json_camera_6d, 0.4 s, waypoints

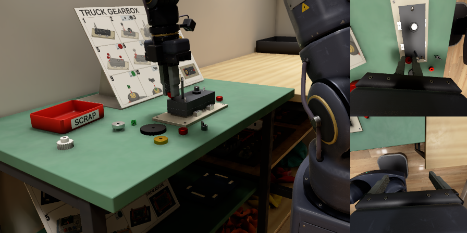R 384 -258 911, 3 95 31, 62 -26 74, 110. L -10 -62 822, 10 94 32, 67 17 -72, 18. Camera 263, -3 -95 -31
{"right": {"position": [0.384, -0.258, 0.911], "rotation": [-0.783, -0.165, 0.599, 0.621, -0.259, 0.740], "gripper": 0.110}, "left": {"position": [-0.010, -0.062, 0.822], "rotation": [0.736, -0.284, 0.615, 0.670, 0.173, -0.722], "gripper": 0.018}}

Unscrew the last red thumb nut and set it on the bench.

{"right": {"position": [0.384, -0.258, 0.911], "rotation": [-0.783, -0.167, 0.599, 0.621, -0.259, 0.740], "gripper": 0.110}, "left": {"position": [-0.009, -0.064, 0.821], "rotation": [0.599, -0.265, 0.756, 0.800, 0.158, -0.579], "gripper": 0.012}}
